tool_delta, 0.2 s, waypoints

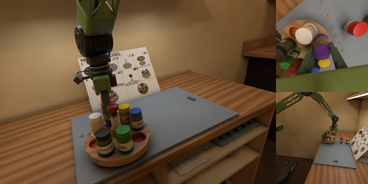R -134 257 462, 0 100 -1, -20 1 98, 43. Base. Camera 372, -4 39 92, 99 11 0

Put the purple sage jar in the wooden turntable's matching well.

R500501505500500500495 B500500500
